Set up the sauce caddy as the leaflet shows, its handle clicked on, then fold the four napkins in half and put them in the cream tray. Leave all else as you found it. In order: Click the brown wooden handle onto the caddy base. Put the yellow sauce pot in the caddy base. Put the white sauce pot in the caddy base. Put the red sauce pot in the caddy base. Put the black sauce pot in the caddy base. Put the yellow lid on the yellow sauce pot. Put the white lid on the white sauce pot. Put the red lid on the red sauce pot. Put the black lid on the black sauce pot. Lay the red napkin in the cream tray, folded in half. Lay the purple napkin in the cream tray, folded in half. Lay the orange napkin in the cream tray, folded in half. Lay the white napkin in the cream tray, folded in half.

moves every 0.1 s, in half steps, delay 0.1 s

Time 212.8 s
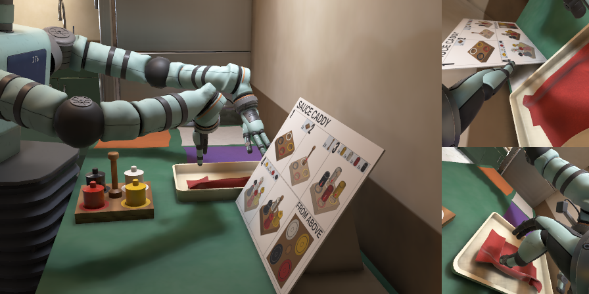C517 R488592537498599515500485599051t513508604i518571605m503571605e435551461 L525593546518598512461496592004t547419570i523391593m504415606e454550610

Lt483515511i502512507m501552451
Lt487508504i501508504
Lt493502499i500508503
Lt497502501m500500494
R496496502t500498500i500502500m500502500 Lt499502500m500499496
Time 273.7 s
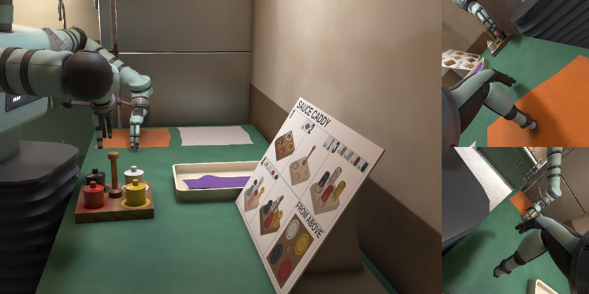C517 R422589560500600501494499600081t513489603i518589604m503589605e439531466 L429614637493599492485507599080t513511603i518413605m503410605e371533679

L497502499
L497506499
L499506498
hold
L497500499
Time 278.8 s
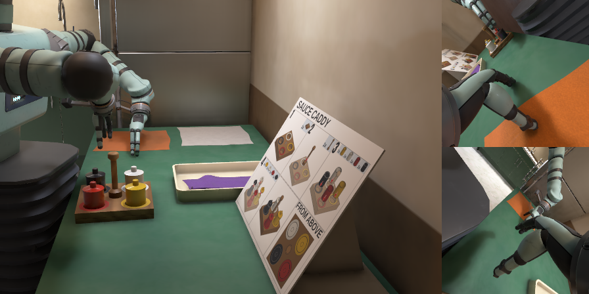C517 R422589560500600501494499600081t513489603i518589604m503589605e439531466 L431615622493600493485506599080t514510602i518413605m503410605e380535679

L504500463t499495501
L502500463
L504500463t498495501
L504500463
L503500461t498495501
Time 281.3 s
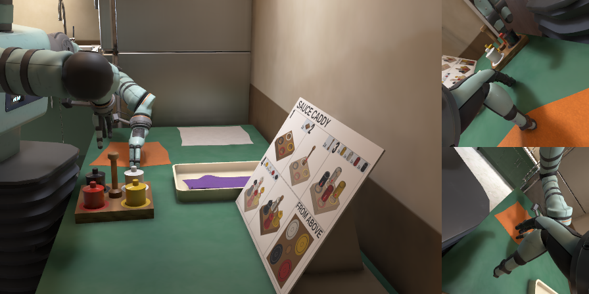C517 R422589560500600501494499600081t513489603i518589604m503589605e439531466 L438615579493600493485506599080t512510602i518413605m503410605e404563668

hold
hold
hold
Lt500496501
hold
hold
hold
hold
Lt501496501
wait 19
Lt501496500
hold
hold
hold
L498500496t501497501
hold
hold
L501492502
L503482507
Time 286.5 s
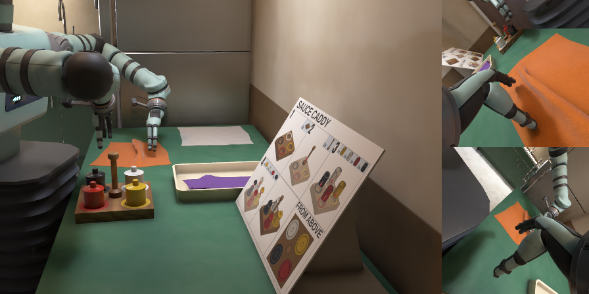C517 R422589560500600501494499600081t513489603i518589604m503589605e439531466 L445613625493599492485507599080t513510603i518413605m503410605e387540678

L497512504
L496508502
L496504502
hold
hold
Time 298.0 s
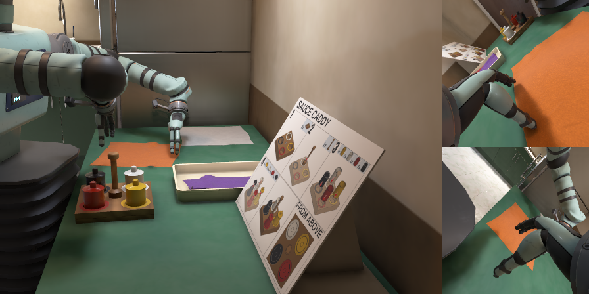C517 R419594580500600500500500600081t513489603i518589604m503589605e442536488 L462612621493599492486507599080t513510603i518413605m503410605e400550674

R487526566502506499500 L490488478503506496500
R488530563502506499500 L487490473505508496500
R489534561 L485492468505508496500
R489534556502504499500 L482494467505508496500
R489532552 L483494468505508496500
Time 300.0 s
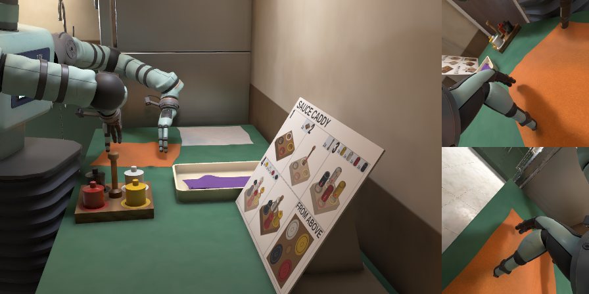C517 R414611620500600499507501600081t513489603i518589604m503589605e433550526 L456611622500600498498502600080t513510603i518413605m503410605e401550684

hold
hold
hold
R495500509
hold
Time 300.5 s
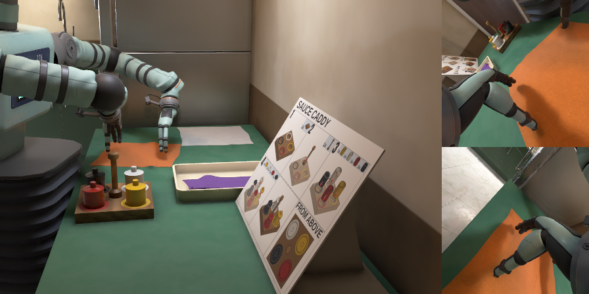C517 R414610618500600500507500600081t513489603i518589604m503589605e433550526 L456610619500600499499501600080t513510603i518413605m503410605e401550684

hold
L499496494502500499500
hold
hold
hold
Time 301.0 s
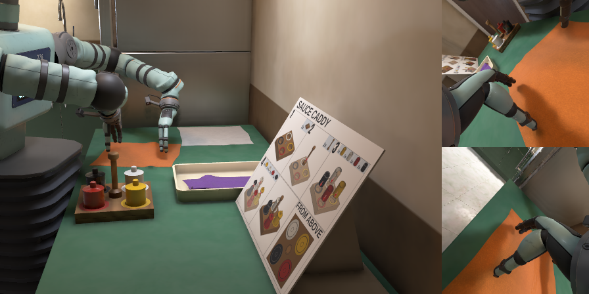C517 R414610618500600500507500600081t513489603i518589604m503589605e433550525 L456610619500600499499501600080t513510603i518413605m503410605e401550684

hold
hold
hold
hold
hold
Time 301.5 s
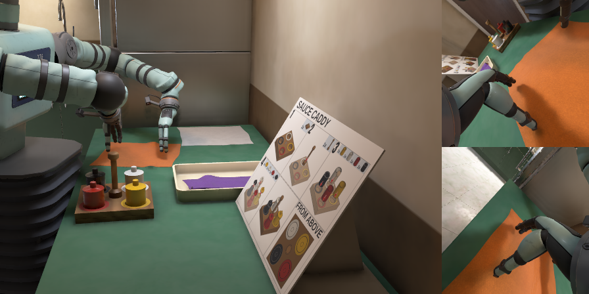C517 R414610618500600500507500600081t513489603i518589604m503589605e433550525 L456610619500600499498501600080t513510603i518413605m503410605e401550684

hold
hold
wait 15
R497504499 L497504499
R497512499 L497510499
R497514499 L497514499
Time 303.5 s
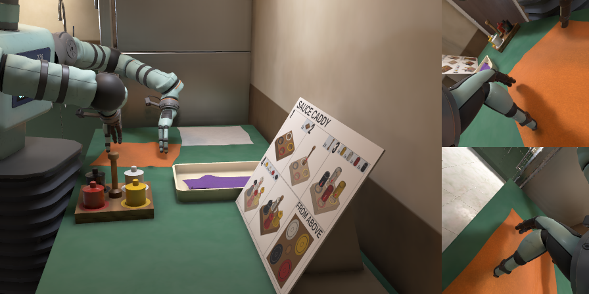C517 R414612618500600500507500600081t513489603i518589604m503589605e432551526 L456612619500600499499501600080t513510603i518413605m503410605e401551684

R497514499 L496514497
R497510499 L496510497
R497508499 L497506499
R497506499 L499506498
R497504499 L499504498
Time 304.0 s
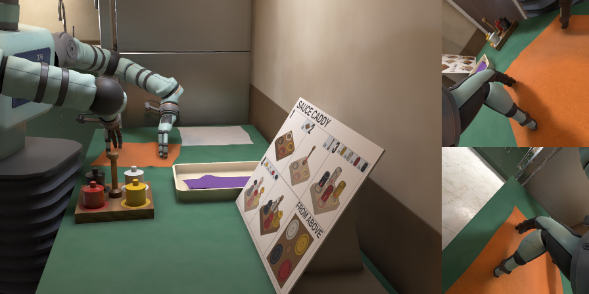C517 R414615618500600500507500600081t513489603i518589604m503589605e432553526 L456615619500600499498501600080t513510603i518413605m503410605e401553683

R497502499 L497500499
L497500499
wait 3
Rm501501500
hold
Rt500508501i500492501m501496500 Lt500497501i500504500m500505500
Rt500509501i500491501m500494500 Lt500495501i500505500m500506500
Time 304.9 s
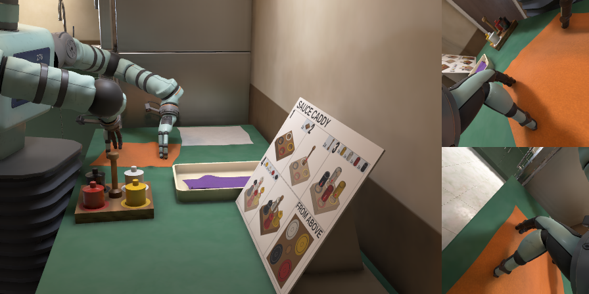C517 R414616618500600501507499600081t513489603i518589604m503589605e431554526 L456616619500600499499501600080t513510603i518413605m503410605e400554683

R497500499500498500500t500508501i500492501 L497500499500500500500i500504500
Rt500507500i500494500m500494500 Li500502500m500506501
Rt500507501i500494500m500494501 Lt500492500i500501499m500506500
Rt500507501m500493501 Lt500492501i500500499m500506500
Rt500507500i500494500 Lt500493501i500495499
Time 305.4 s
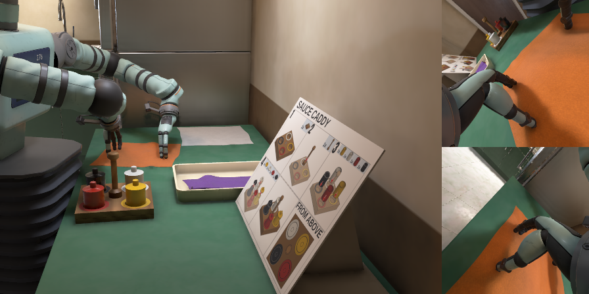C517 R414616618500600501506499600071t513498604i518577605m503585605e431553526 L456616619500600498499502600075t513505604i518418606m503417605e400554683

Ri500494500 Lt500492501m500506501
Rt500506500i500494500m500494500
Rt500507500i500494500 Lt500494500m500505500
Rt500507500i500494500 Lt500494500
Rm500494500
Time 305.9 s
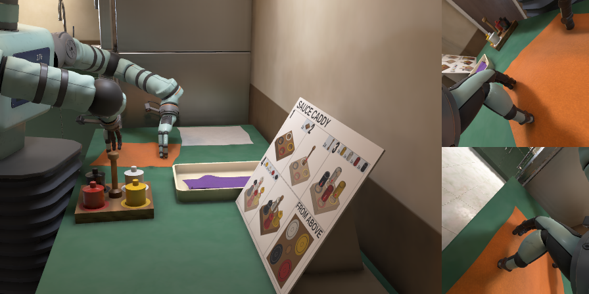C517 R414616619500600501506499600060t512503604i518571605m503580605e431553526 L456615619501600499499501600070t513501604i518415605m503421605e400554683

Rt500507500i500495500 Lt500493500m500505500
Rt500507500i500495500m500494500 Lm500505500
Rm500495500 Lt500493500
Rt500507500i500495500m500495500 Lt500498500m500505500
Ri500495500m500495500 Lm500505500
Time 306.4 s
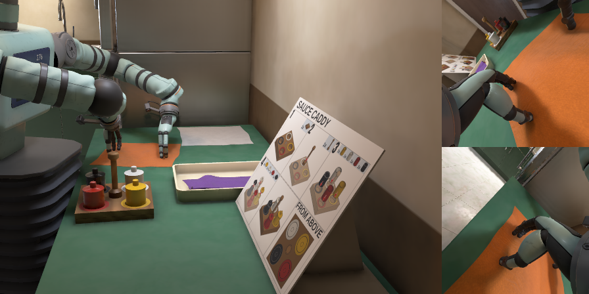C517 R414616619500600501506499600053t512506604i518569605m503574605e431553526 L456615620501600499499501600066t513498604i518414605m503424605e400554683

Rm500495500 Lm500505501
Rt501506500i500499500m500495500 Lm500505501
Rm500495500 Lm500505500
Rm500495500 Lm500505500
Lm500505500
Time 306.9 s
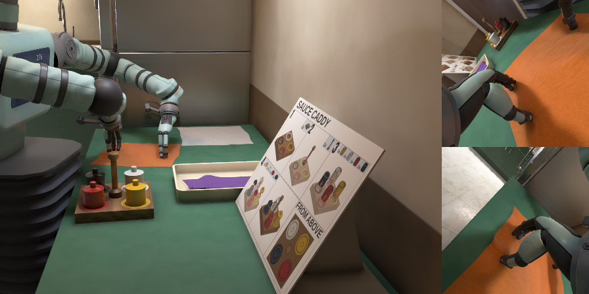C517 R414615619500600501506499600047t512509604i518569605m503568605e431553526 L456615619501600498499502600065t513498604i518414605m503427605e400554683

Rt500506500m500495500 Lm500505500
hold
Rt500501500 Lt500492501i500501501m500502500
Rm500495500 Lt501486501i500506502m500504500
Lt501479499i500510502m500506499
Rt501505500i500497500m501499500
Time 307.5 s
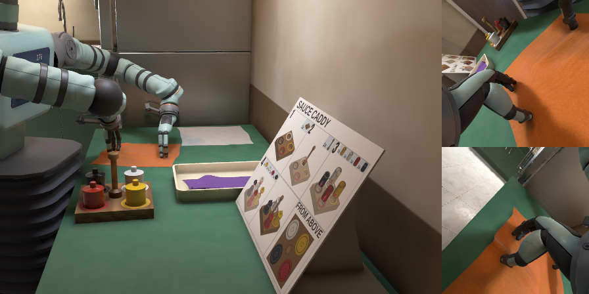C517 R414615619500600501506499600045t512509604i518568605m503566605e431553526 L456615620501600499499501600058t513495605i518419607m503430605e400554683

R500500496t501512499i500493499m501497499 Lt501482498i500507501m500504499
Rt502519498i500490499m501495499 Lt501484498i500508500m500505500
Rt501518498i499490499m500494499 L498500496t501488498i500510500m500506500
Rt501515498i500491499m500494500 Lt500492499i500510499m500506500
Rt501511498i500492499m500494500 Lt500494499i500510499m500506500
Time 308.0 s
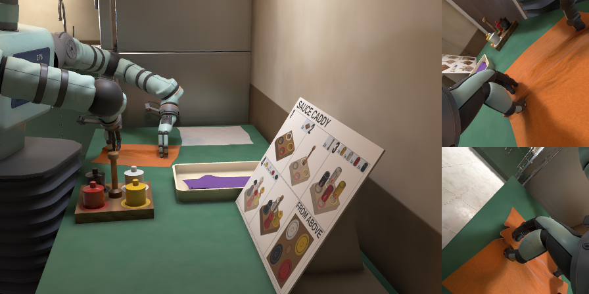C517 R414616618500600501506499600021t514527602i517559604m504561604e431553526 L456615619500600498499502600029t514473602i518425607m503438604e400554683

Ri500492498m500493499 Lt500495499i500510499m500506500
Rt500506499i500493499m500493499 L498500501t500494499i500510499m500506500
Rt500505499i500494499m500494499 Lt500494498i500510499m500506499
R497498499t500505499i500495500m500495500 Lt500494499i499510499m500505499
Rt500505499m500496500 Lt500495499i499509499m500505499
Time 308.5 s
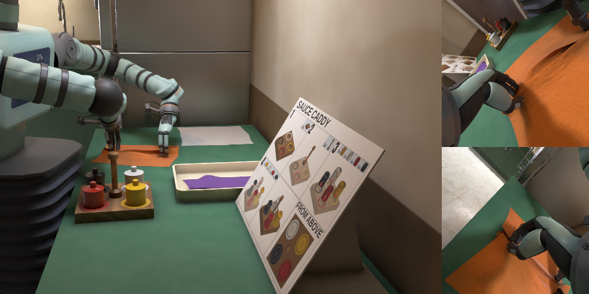C517 R414616618500600501506499600004t514535601i518549603m504553603e431553526 L456615619500600498499502600012t514465601i518434605m504446604e400554683

Rt500505499i500496499m500496500 Lt500496499i500508499m500504500
Rt500505499i500495499m500496500 Lt500496499i500508499m500504500
Rt500505498 Lt500496499i500507499m500504500
Rt500506498i499494498m500497499 Li500507499
Ri499493498m500497499 Lt500496499m500504499
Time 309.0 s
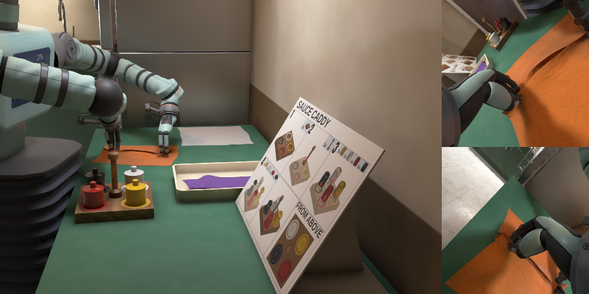C517 R414616619500600501506499600000t514536601i517548604m504548604e431553526 L456616619500600498499502600002t514462600i517442605m503451604e400554683

Rt500507498 Lt500495499i500506499m500504499
Li500505499m500504499
Rm500497499 Lt500495499i500504499m500504499
Rt501508497i500492497 Lt501495498m500505498
Lt501494498i500503499m500506498
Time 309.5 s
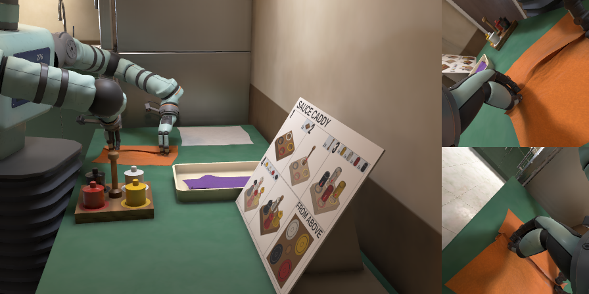C517 R414616619500600501506499600000t514536602i517548604m504548604e431553526 L456615620500600499499501600000t514460601i518446604m503452605e400554683

hold
Rm500497499
hold
Lt500494498i500503500
hold
R499496498m500497499 L498496496m501505498
R499494498 L498494496t501493497m501506498
R497490499 L496490497i500503499
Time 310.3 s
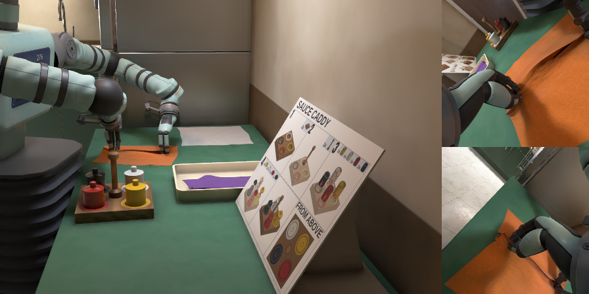C517 R414615619500600501506499600000t514536602i518548604m503547604e432553526 L456615619500600499499501600000t514460601i518447604m503454605e400553683

R496486497 L497486499
R496484497 L497484499t500493497i500504499
R497482499 L499482498
R499482498 L499480498
R499482498 L497482499m500505498
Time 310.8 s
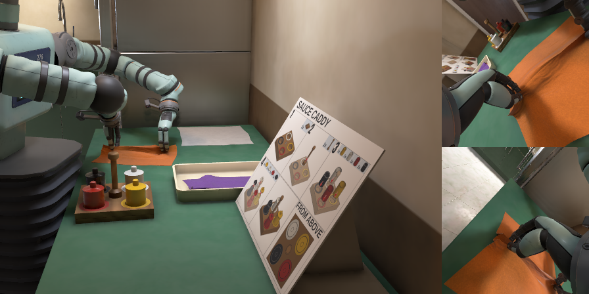C517 R414611619500600501506499600000t514536602i518548604m503547604e432551525 L456611619500600499498501600000t514459601i518447604m503455605e400551684

R497484499 L497484499t500492497
R497486499 L499486498
R498490496 L499490498
R498494496 L497492499m501505498
Li499505499
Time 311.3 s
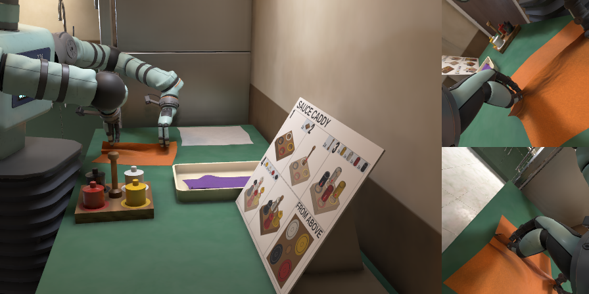C517 R414609618500600501506499600000t514536602i518548604m503547604e433549525 L456609620500600499499501600000t515459602i518447604m503456605e400549684

R497496499
Lt500492496i499505498
Lt500491496i500506498m500506497
hold
R498496501
R498492505 L498494496
R498490510 L499492498m501505498
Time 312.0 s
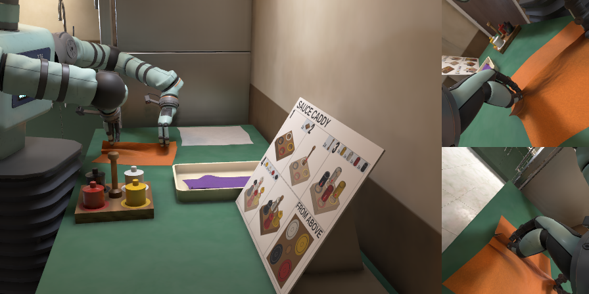C517 R414608619500600501506499600000t514536602i518548604m503547604e433549526 L456609619500600499498501600000t515459602i518447604m503457605e400549684

R497490512 L497490499
R495488513t501509497 L497490499
R497488512 L497492499
R497492508i499491497m500497499e495506507 L497492499
R497494504e495512504
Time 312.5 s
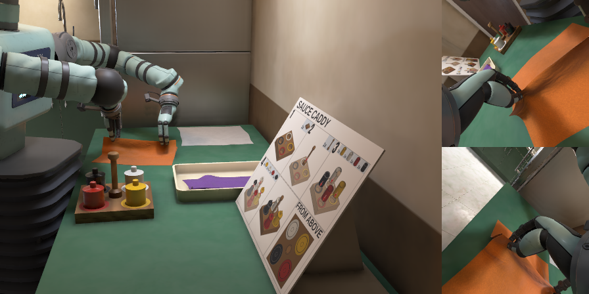C517 R414606623500600501506499600000t514537602i518548604m503546604e431548529 L456607620500600499498501600000t515459602i518447604m503457605e400548684

hold
Rt501510496i500490497m501497499
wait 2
Rm500497499
Ri499490496
hold
Rt501511495m500497498
hold
R497496499 L499494498
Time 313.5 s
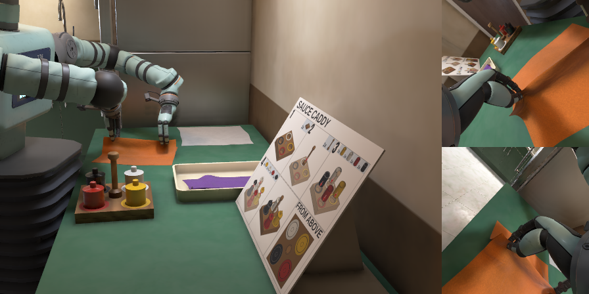C517 R414606623500600501506499600000t514536603i518547605m504545604e431549529 L456607620500600499499501600000t515459602i518447604m503457605e400548685

R499492498m500497499 L498490496
R498486496e504478503 L498486496
R497482495e506468504 L496482497
R497476495e505466502 L496476497
R498470492e506462499 L498470496
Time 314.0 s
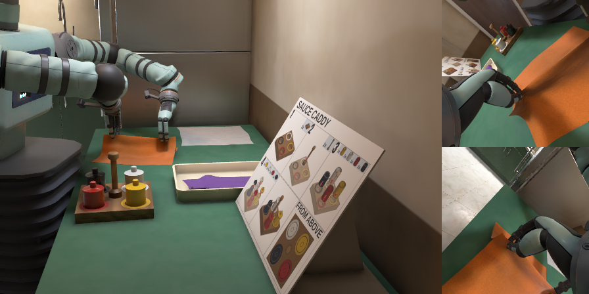C517 R414603623500600501506499600000t514536603i518547605m503544604e432543529 L456603619500600499499501600000t515459602i518447604m503457605e401545685

R499466489e507460497 L500464496
R499464489e507460497 L500462496
R502462490e506460495 L502460495
R502462490500498500500e505456496 L502460495500498500500
R503462488e503450496 L504462494
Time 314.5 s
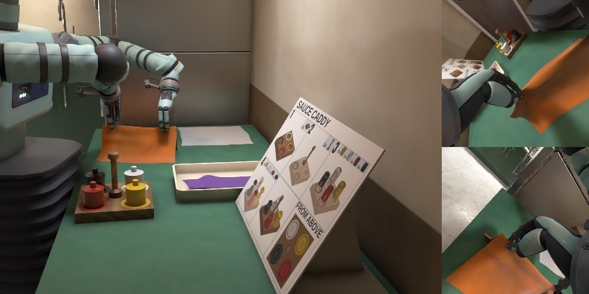C517 R415592620500600501505499600000t514536603i518547605m503544604e434531528 L457593618500600499498501600000t515459602i518447604m503457605e401539685

R505464487500498500500e501448493 L505462491498498501500
R507464486500496500500e502458490 L505464491498496501500
R507466486e501464488 L507466492500496500500
R507470486500496500500e501470488 L507468492
R506472488e503482488 L507472492500498500500
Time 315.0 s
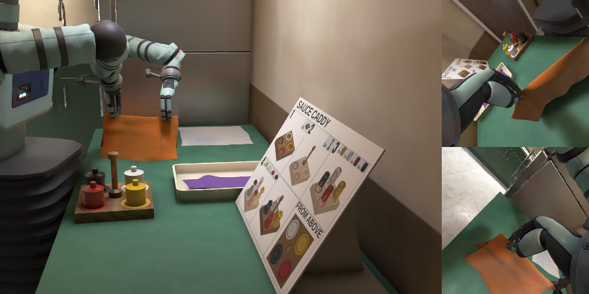C517 R417584617500600501502499600000t514536603i518547605m503544604e435519525 L459584616500600498495502600000t515459602i518447604m503457605e403535685

R504478489500498500500 L504478494500496500500
R503484492 L503482496
R502488495500498500500 L503488496
hold
hold
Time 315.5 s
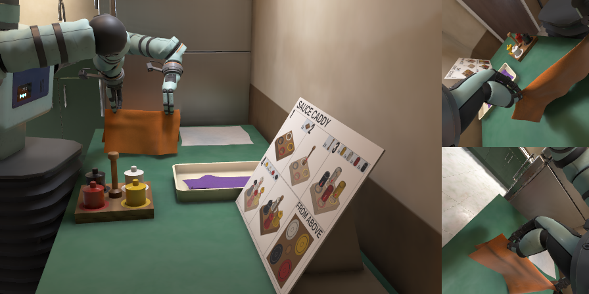C517 R418581616500600501501499600000t514536603i518547605m503544604e435517523 L460581616500600498494502600000t515459602i518447604m503457605e404534684

L497496499
hold
hold
hold
hold
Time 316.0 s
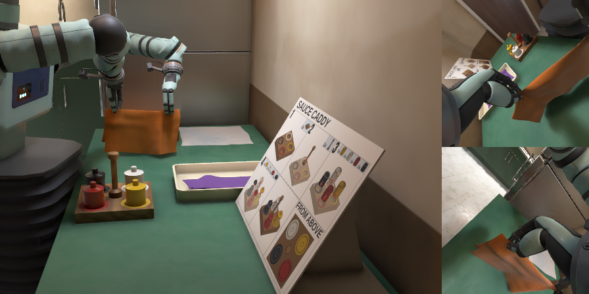C517 R418581616500600501501499600000t514536603i518547605m503544604e435517523 L460581616500600498494502600000t515459602i518447604m503457605e404534684

hold
hold
hold
hold
hold
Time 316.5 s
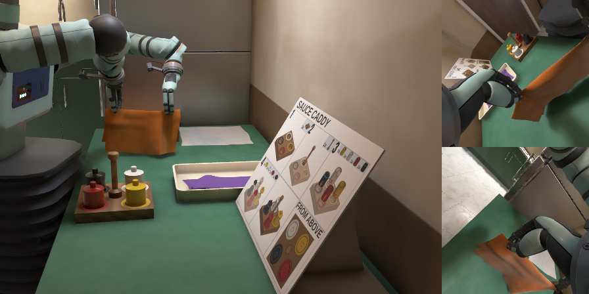C517 R418581616500600501501499600000t514536603i518547605m503544604e435517523 L460581616500600498494502600000t515459602i518447604m503457605e404534684

hold
hold
hold
hold
hold
hold
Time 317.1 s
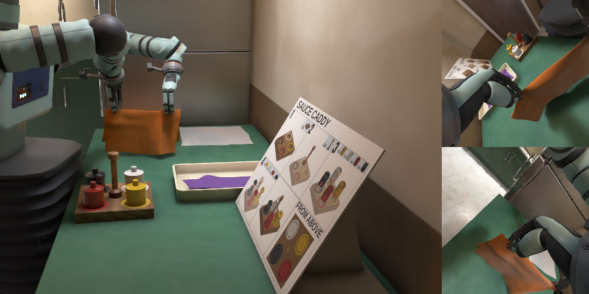C517 R418581616500600501501499600000t514536603i518547605m503544604e435517523 L460581616500600498494502600000t515459602i518447604m503457605e404534684

hold
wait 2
R504498494 L502496495
R511498490 L510496493501498497500
R518496487 L517498490
R525496483500498500500 L524496486500498496500
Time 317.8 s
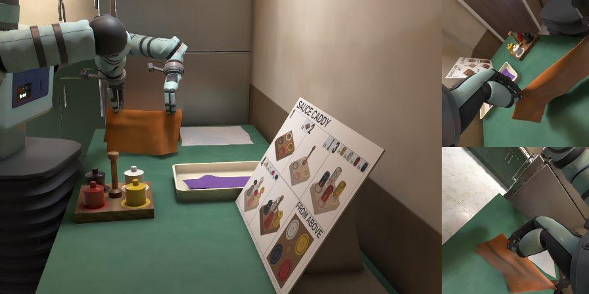C517 R421581614500600501501499600000t514536603i518547605m503544604e436518521 L463581615501600499493501600000t515459602i518447604m503457605e406536683

R533498480 L533496482499496494500
R540496477502498499500 L540496481499496494500
R547496473502498499500 L545496478499496494500
R551496471502498499500 L548496475501494493500
R552496469502498499500 L551496476500494491500
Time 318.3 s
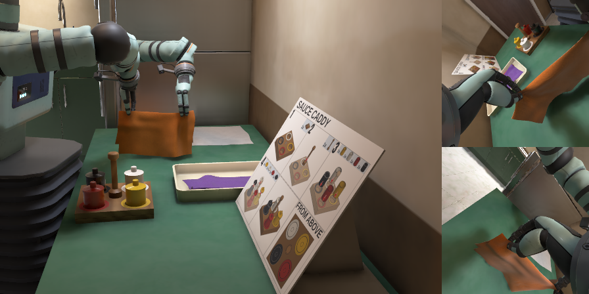C517 R433581608500600502499498600000t514536603i518547605m503544604e439522512 L475581609506600498489502599000t515459602i518447604m503457605e416543678

R552498469503498501500 L551496476498496492500
R552498471503496501500 L551496476500496491500
R552496471 L551496476500494491500
R552496471502498499500 L551496476500494491500
R552498471502498499500 L551496476500494491500
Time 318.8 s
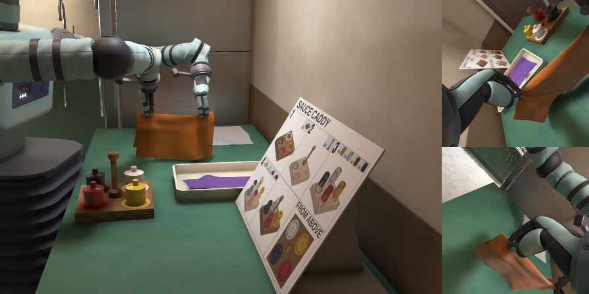C517 R449581600499600505496495600000t514536603i518547605m503544604e441529503 L490581603513599498485504599000t515459602i518447604m503457605e426548670

R552496469502498499500 L551496476500494491500
R552496469502496499500 L551496476498496492500
R552496471 L550496474498496492500
R552498471502498499500 L551496476500494491500
R552498469502498499500 L551496476500494491500
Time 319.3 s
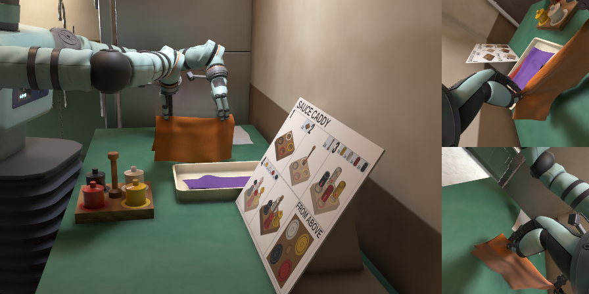C517 R464581591499600506493494600000t514536603i518547605m503544604e441535498 L505581596519598498480505598000t515459602i518447604m503457605e436551660

R552496469502498499500 L551496476500494491500
R552496471502498499500 L551496476500494491500
R550498470502498499500e499508507 L548498475500496491500
R541502465 L541502469500496491500
R534508459500498500500 L533506462
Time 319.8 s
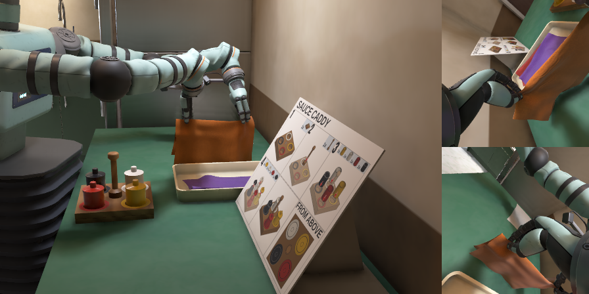C517 R479581583499600508491492599000t514536603i518547605m503544604e441538497 L520582589525597499477507597000t515459602i518447604m503457605e443552649

R522514454 L523514456500498496500
R513520449 L514520451
R509524449 L510524451
R505526451 L506524453
R504524456 L502522457
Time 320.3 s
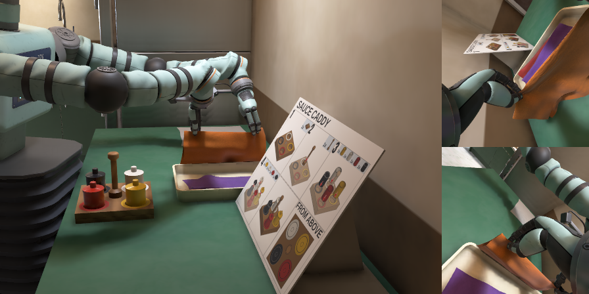C517 R483588570499600508490492599000t514536603i518547605m503544604e440543489 L524588576527596499476507597000t515459602i518447604m503457605e448555637

R502520463 L501520464
R501518471 L501518471
R501518475 L501516475
R501516475 L501516475
R501514475 L501516473
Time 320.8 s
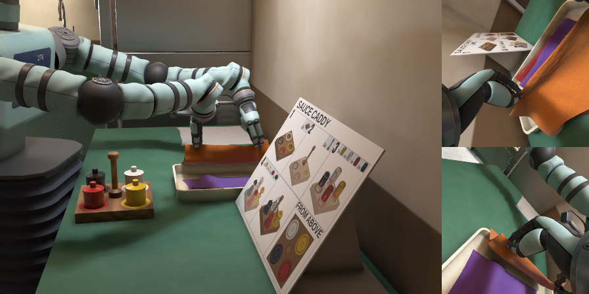C517 R485594561499600508490492599000t514536603i518547605m503544604e439547484 L526594568527596499476507597000t515459602i518447604m503457605e449558630

R501514475e498506490 L501514475
R501516475e498506490 L500514476
R501516475 L500516476
R500516476 L501514475
R500516476 L501514475
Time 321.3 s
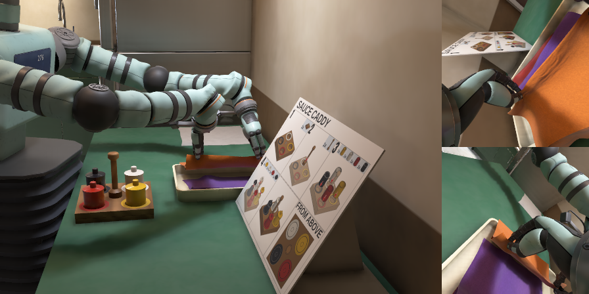C517 R486600555499600508490492599000t514536603i518547605m503544604e437550480 L527600561527596499476508597000t515459602i518447604m503457605e450559623

R501514473 L501514475
R501514473 L501514475
R501514475 L500514476
R501514475 L500512476
R501514475 L501512473
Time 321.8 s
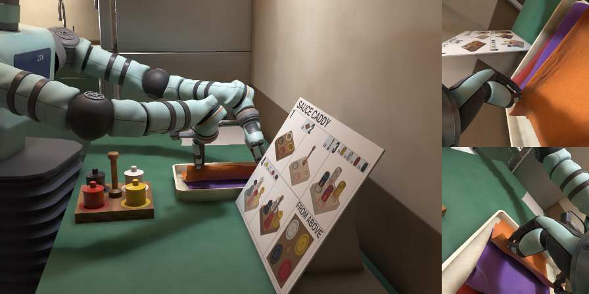C517 R487604548499600508490492599000t514536603i518547605m503544604e436553476 L528605554527596499476508597000t515459602i518447604m503457605e450560615

R502512472 L501512473
R502510472 L501510473
R501510473 L501510473
R501510475 L500508476
R501506479 L498504481
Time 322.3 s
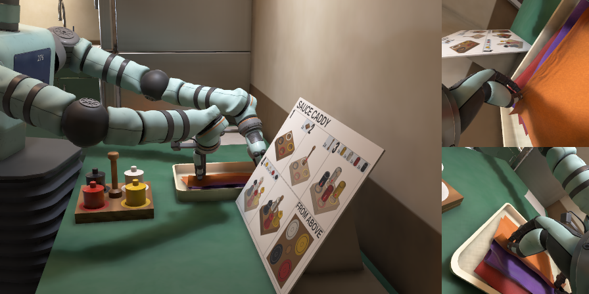C517 R488609540499600508490492599000t514536603i518547605m503544604e434555473 L529609546527596499476507597000t515459602i518447604m503457605e450559605

R499504485 L498502487
L497498493
hold
L495496503
hold
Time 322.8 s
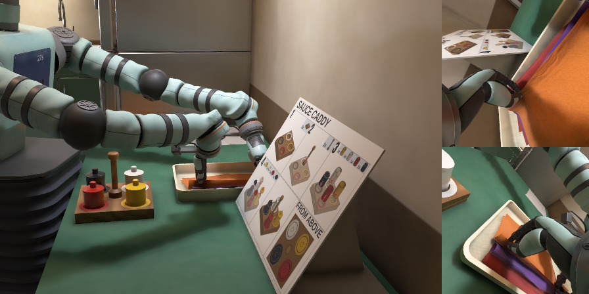C517 R488609538499600508490492599000t514536603i518547605m503544604e434556472 L529609544527596499476507597000t515459602i518447604m503457605e450558602

hold
hold
L493496503
R497496504
L493494503
hold
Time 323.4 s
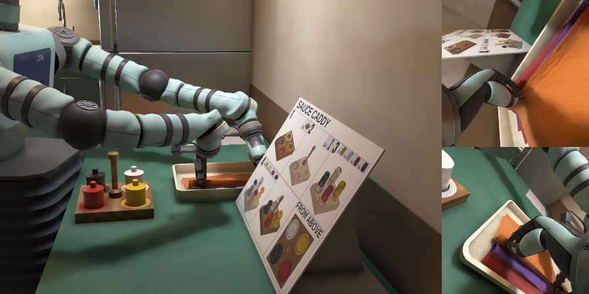C517 R488609539499600508490492599000t514536603i518547605m503544604e434556473 L529610545527596499476507597000t515459602i518447604m503457605e450559603

hold
hold
R497496499t501510496i499492496m500498499 L496494502t499493497i500505498m500504498
R497494499t500500499i500500499m500505501 L496492502t499503500i500500499m500496499
R497492499t499486501i500511500m500515501 L496492500t498518503i500494501m500486501
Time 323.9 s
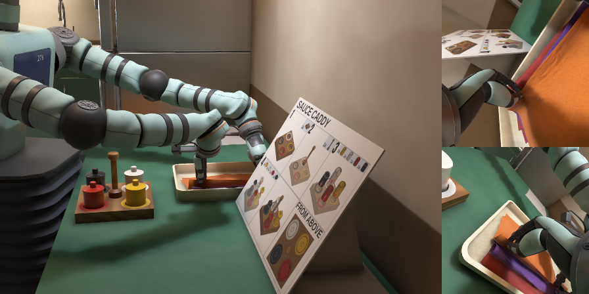C517 R488609538499600508490492599000t514536602i518548605m503547604e434556472 L529609545527596499476507597000t515459602i518447604m503456604e450559603

R496492497t499479502i500516501m500518501 L495492498t498525503i500491501m501485500
R497492495t499480502m500515500 L495490498t498524502m501484500
R497490493t500488501m500508500 L495488498t499513500m500490500
R497488495i500503500 L496488495
R497486495 L496486495t500501500
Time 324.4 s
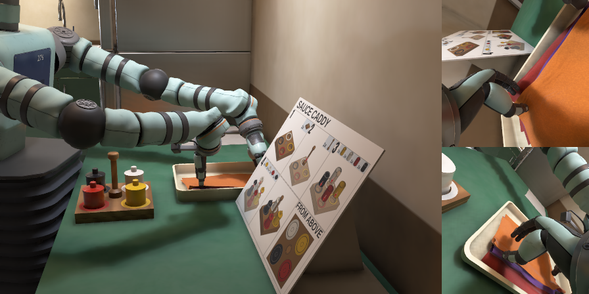C517 R488607537499600508490492599036t513515604i518563606m503564605e434555471 L529607543527596499476507597033t513484604i518438605m503437605e451558603

R497484495 L495482498
R498482496 L496482500
L496486500
R497494499
hold
